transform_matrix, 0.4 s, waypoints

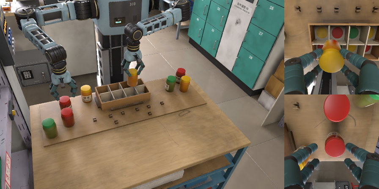R 402 -436 123, 0 1 -100, -6 -100 -1, 55, tips 19 -35 131, 19 35 131, -19 35 131, -19 -35 131. L 410 -85 169, 0 1 -100, -6 -100 -1, 31, tips 19 23 130, 19 -24 131, -19 -24 131, -19 24 131. Base. Camera 1295 -496 855, -67 36 -65, 43 90 5
right matrix: 0.998 -0.064 -0.005 0.402 -0.064 -0.998 0.007 -0.436 -0.005 -0.007 -1.000 0.123; gripper: 0.055; thumb: 0.019 -0.035 0.131; index: 0.019 0.035 0.131; middle: -0.019 0.035 0.131; ring: -0.019 -0.035 0.131
left matrix: 0.998 -0.063 -0.004 0.410 -0.062 -0.998 0.009 -0.085 -0.004 -0.008 -1.000 0.169; gripper: 0.031; thumb: 0.019 0.023 0.130; index: 0.019 -0.024 0.131; middle: -0.019 -0.024 0.131; ring: -0.019 0.024 0.131
base: 0.000 0.000 0.000

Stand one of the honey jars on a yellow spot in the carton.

right matrix: 0.998 -0.064 -0.005 0.401 -0.064 -0.998 -0.002 -0.446 -0.005 0.002 -1.000 0.118; index: 0.019 0.036 0.131; middle: -0.019 0.036 0.131; ring: -0.019 -0.036 0.131
left matrix: 0.998 -0.062 -0.001 0.377 -0.062 -0.998 -0.001 -0.173 -0.001 0.001 -1.000 0.164; gripper: 0.016; thumb: 0.019 0.004 0.123; index: 0.019 0.007 0.117; middle: -0.019 0.005 0.118; ring: -0.019 -0.006 0.117
